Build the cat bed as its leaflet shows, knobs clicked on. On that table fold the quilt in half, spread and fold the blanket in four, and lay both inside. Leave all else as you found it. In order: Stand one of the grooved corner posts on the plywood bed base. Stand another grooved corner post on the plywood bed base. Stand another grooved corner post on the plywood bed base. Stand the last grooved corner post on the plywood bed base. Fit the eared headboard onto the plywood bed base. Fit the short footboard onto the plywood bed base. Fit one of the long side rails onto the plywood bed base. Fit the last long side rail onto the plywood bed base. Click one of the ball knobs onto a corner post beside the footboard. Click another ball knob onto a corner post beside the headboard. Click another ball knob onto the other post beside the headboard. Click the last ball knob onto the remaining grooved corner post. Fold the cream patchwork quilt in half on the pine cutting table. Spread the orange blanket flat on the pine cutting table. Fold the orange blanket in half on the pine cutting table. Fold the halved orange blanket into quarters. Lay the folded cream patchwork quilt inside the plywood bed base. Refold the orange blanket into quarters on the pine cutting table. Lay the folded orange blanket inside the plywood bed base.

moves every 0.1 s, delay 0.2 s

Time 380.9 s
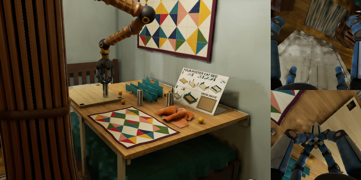C517 R443611676500600500445500584024t500479678i522500678m500522678r478500678e518490620 L246587722500600500598500520195t500610679i610500679m500390679r390500679e329524659

R451503484500501500500
R451505484
R453508485
R460514487
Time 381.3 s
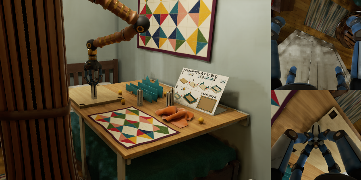C517 R419612669500600500446500584024t500479678i522500678m500522678r478500678e508508627 L246587721500600500598500520195t500610679i610500679m500390679r390500679e329524659

R467517489
R475515492
R484511494
R492506496
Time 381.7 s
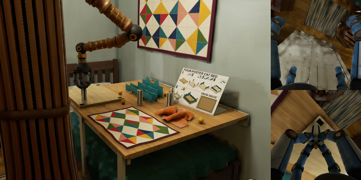C517 R404618665500600500446500584024t500479678i522500678m500522678r478500678e498520631 L246587721500600500598500520195t500610679i610500679m500390679r390500679e330524659

R497502498
hold
hold
hold
R499501499i468499478m501468479r531499479
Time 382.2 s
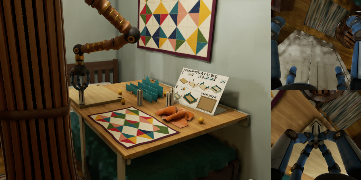C517 R402620664500600500446500584024t500479678i522500678m500522678r478500678e496521632 L246587721500600500598500520195t500610679i610500679m500390679r390500679e330524659

R500502499
R500504499
R500504499
R499504498
R499504498
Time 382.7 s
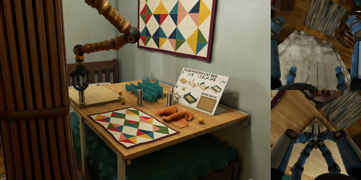C517 R402621665500600500446500584024t500479678i522500677m500522678r478500677e496522632 L246587721500600500598500520195t500610679i610500679m500390679r390500679e330524659

R499504499
R499504499
R499504499
hold
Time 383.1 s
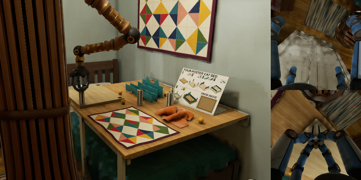C517 R402622664500600500446500584024t500479678i522500677m500522678r478500677e496522632 L246587721500600500598500520195t500610679i610500679m500390679r390500679e330524659

hold
hold
R499502499
R499503499
R500504499
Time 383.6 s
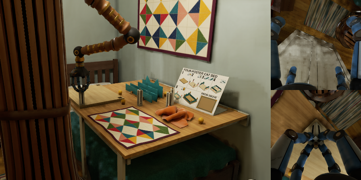C517 R402623664500600500446500584024t500479678i522500677m500522678r478500677e496522632 L246587721500600500598500520195t500610679i610500679m500390679r390500679e330524659

R500505499
R499505499
R499504499
R499505498
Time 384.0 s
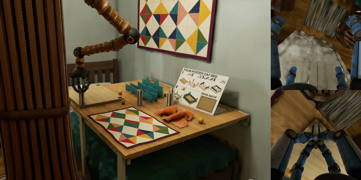C517 R402625664500600500446500584024t500479678i522500677m500522678r478500677e495523632 L246587721500600500598500520195t500610679i610500679m500390679r390500679e330524659

R500505498
R500504499
R500505499
hold
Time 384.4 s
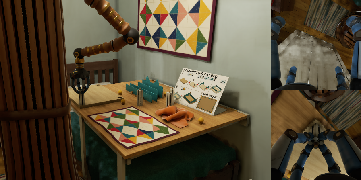C517 R402626665500600500446500584024t500479678i521500677m500522678r478500677e495523632 L246587721500600500598500520195t500610679i610500679m500390679r390500679e330524659

R500505498
hold
hold
R500506498r531498480
R500507498
R500508498
R500509498i468500479m500468479r532500479
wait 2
R500507499
R500505498
R500503498
R500502498
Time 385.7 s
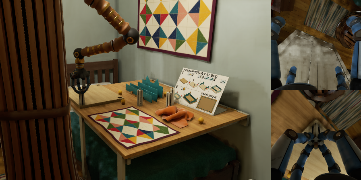C517 R402627665500600500446500584023t500479677i521500677m500522677r478500677e495523632 L246587721500600500598500520195t500610679i610500679m500390679r390500679e330524659

R500500498
R500498498
hold
hold
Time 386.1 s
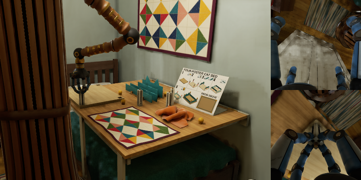C517 R402626664500600500446500584024t500479677i521500677m500522677r478500677e495523632 L246587721500600500598500520195t500610679i610500679m500390679r390500679e330524659

hold
R499502499
R499504499
hold
hold
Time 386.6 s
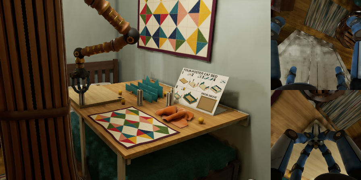C517 R402626664500600500446500584024t500479677i521500677m500522677r478500677e495523632 L246587721500600500598500520195t500610679i610500679m500390679r390500679e330524659

Rt500517490i475500485m500475485r525500485
Rt500506497i491500496m500491496r509500496
Rt500499500i501500500m500501500r499500500
Rt500499500i501500500m500501500
Rt500498500i501500500m500501500r499500500
Ri502500499m500501499r498500499
Rt500494500i506500500m500505500r494500500
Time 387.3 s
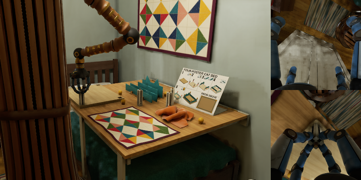C517 R402626664500600500446500584028t500477678i524500678m500524678r476500678e495523632 L246587721500600500598500520195t500610679i610500679m500390679r390500679e330524659

Rt500492500i509500500m500509500r491500500
R499501499t500493501i507500501r493500501
Rm500504501
hold
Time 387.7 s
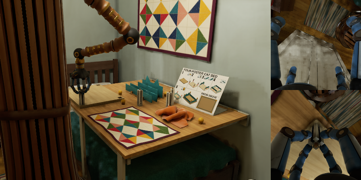C517 R402627664500600500446500584043t500469678i531500678m500532678r468500678e495523632 L246587721500600500598500520195t500610679i610500679m500390679r390500679e330524659

hold
R500494499e501499498
R500485499
R500476499
R503470499
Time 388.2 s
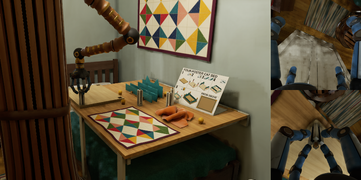C517 R402625664500600500446500584046t500468679i532500678m500533679r468500678e496522631 L246587721500600500598500520195t500610679i610500679m500390679r390500679e330524659

R517474501
R533483503
R542492505500501500500
R545498505e524469484
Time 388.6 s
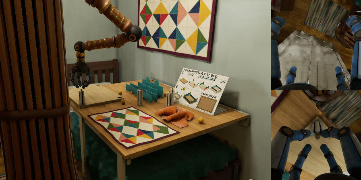C517 R408613665500600500446500584046t500468679i532500678m500533679r468500678e503514629 L246587721500600500598500520195t500610679i610500679m500390679r390500679e330524659

R546500505e522469484
R546500505e520468485
R545500505e519465490
R545501505e519455505
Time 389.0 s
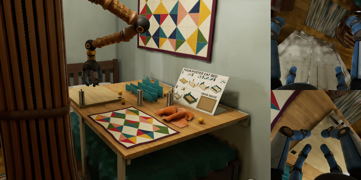C517 R428612667500600500447500585046t500468679i532500678m500533679r468500678e513500621 L246586721500600500598500520195t500610679i610500679m500390679r390500679e329524659

R546501506500501500500e516455508
R546500507
R546500505
R546500504
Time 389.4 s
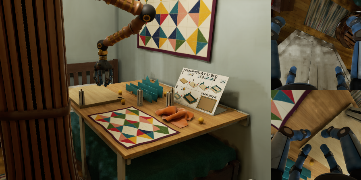C517 R449612670500600500448500585046t500468679i532500678m500533679r468500678e521483620 L246587721500600500598500520195t500610679i610500679m500390679r390500679e329524659

R546499504
R546499505500501499500
R545500506
R545501506
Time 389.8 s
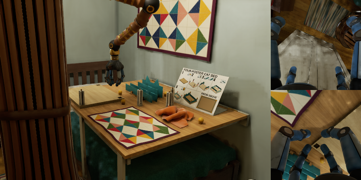C517 R470612672500600500448500585046t500468679i532500678m500533679r468500678e524471616 L246586721500600500598500520195t500610679i610500679m500390679r390500679e329524659

R546500505
R546500505
R545500505
R544501505e501492498
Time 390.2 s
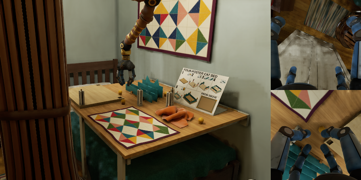C517 R490612674500600500449500586046t500468679i532500678m500533679r468500678e525463616 L246587721500600500598500520195t500610679i610500679m500390679r390500679e329524660

R540510504500501500500
R532520503
R517528502
R506532500
